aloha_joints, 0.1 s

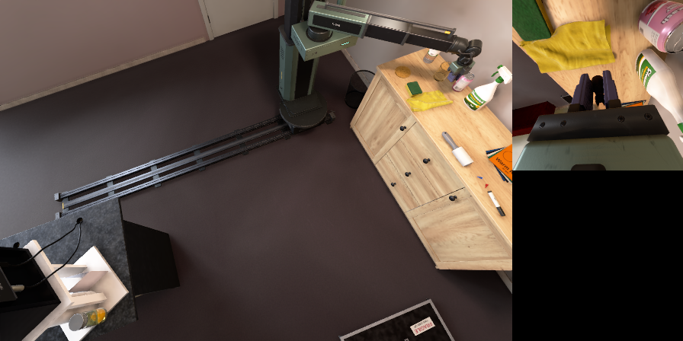R joints -48 190 190 -3 -83 52, 599 586 967, 13 6 -99, 7 100 7, 20. Torso joints 679. Base. Camera 1227 -703 2144, -37 4 -93, 31 95 -8
[-0.830, 0.190, 0.190, -0.053, -1.441, 0.904, 0.21, 0.679, 0.000, 0.000, 0.000]

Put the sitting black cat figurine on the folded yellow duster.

[-0.831, 0.189, 0.189, -0.056, -1.435, 0.905, 0.14, 0.651, 0.000, 0.000, 0.000]
